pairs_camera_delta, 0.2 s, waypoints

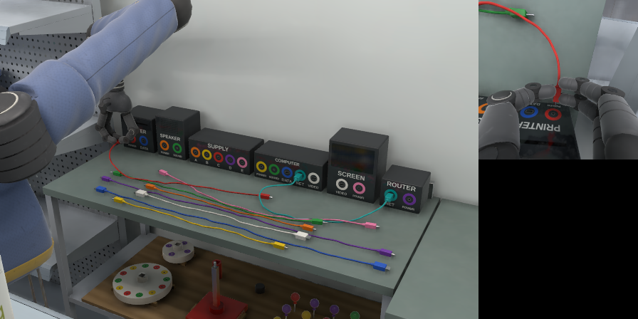R -393 -57 1966, -1 92 38, -90 -17 39, 3, tips 0 -15 159, 15 10 160, -15 12 161. Base. Camera 824, -2 -91 -42

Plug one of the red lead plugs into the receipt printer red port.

position x=+8 y=-7 z=+10 rotation rx=+0.1 ry=+0.5 rz=+0.2 grip=-3 thumb thumb_x=+0 thumb_y=+22 thumb_z=-16 index index_x=+0 index_y=-17 index_z=-11 middle middle_x=+0 middle_y=-21 middle_z=-12 | base forward=+0 left=+0 turn_left=+0.0
